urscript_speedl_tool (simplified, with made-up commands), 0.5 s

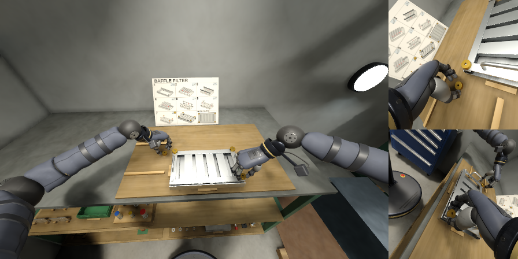R 194 474 271, -1 100 0, -100 -1 -5, 18, tips 16 30 124, 24 63 126, 6 63 125, -10 43 56, -22 42 51. L -152 499 425, 0 100 0, -63 0 -77, 32, tips 15 -23 125, 24 -71 126, 6 -70 125, -10 -40 66, -21 -39 60. Base. Camera 1400, 0 65 76, 100 0 0

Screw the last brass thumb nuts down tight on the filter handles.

right: speedl(in_tool([0.000, 0.000, 0.000, 0.00, 0.00, 0.00]), a=5)
right: rq_move(246)
right: set_thumb([0.000, 0.000, 0.000])
right: set_index([0.000, 0.000, 0.000])
right: set_middle([0.000, 0.000, 0.000])
right: set_ring([0.000, 0.000, 0.000])
right: set_little([0.000, 0.000, 0.000])
left: speedl(in_tool([-0.001, 0.000, 0.022, 0.00, 0.00, 0.00]), a=5)
left: rq_move(170)
left: set_thumb([0.000, 0.000, 0.000])
left: set_index([0.000, 0.000, 0.000])
left: set_middle([0.000, 0.000, 0.000])
left: set_ring([0.000, 0.000, 0.000])
left: set_little([0.000, 0.000, 0.000])
set_base([0.000, 0.000, 0.000])
